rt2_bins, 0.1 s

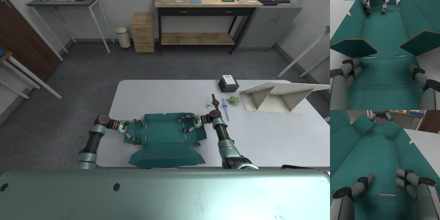R 456 -114 22, 0 87 -49, 98 9 16, 47, tips 0 -34 147, 12 30 147, -12 31 147. L 408 179 28, 3 -74 -67, -100 2 -8, 104, tips 0 61 146, 12 -60 147, -12 -60 147. Base. Head 0 57. Camera 122 0 741, 54 0 -84, 0 -100 0

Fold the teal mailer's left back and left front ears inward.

0 128 128 128 128 128 128 156 128 128 128 128 128 128 128 128 128 128 128 128 128 128 128 43 128 128 128 128 128 128 128 128 128 128 128 128 128 128
